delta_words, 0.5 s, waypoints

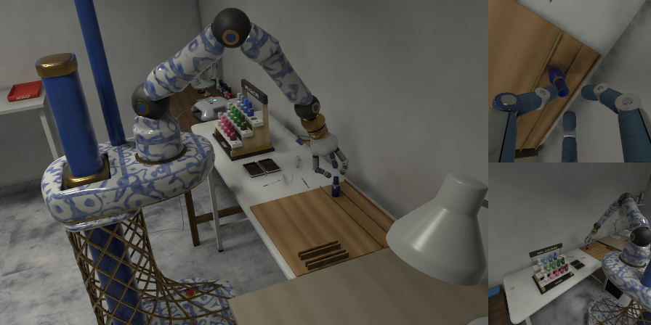R 233 674 1201, 35 93 12, 88 -37 30, 34, tips 0 -25 146, 22 13 147, -22 12 146. Base. Camera 778, -4 46 89, 100 9 0

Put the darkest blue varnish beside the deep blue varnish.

R down 14 near 1 tipaway 0 close 5t500503500i496498500m503499500 B500500500
